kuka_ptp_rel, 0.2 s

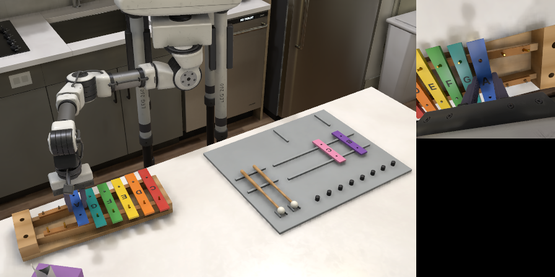R joints 78 94 -84 81 -87 96 -14, 706 -360 84, 0 0 -100, 30 -95 0, 29. Torso joints 638. Base. Camera 1746 -129 1041, -80 11 -59, 14 99 0

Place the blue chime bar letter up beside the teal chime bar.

PTP_REL {A1 -0.03, A2 -0.33, A3 -0.29, A4 0.00, A5 -0.28, A6 -0.34, A7 -0.01}
GRIP(19.3)
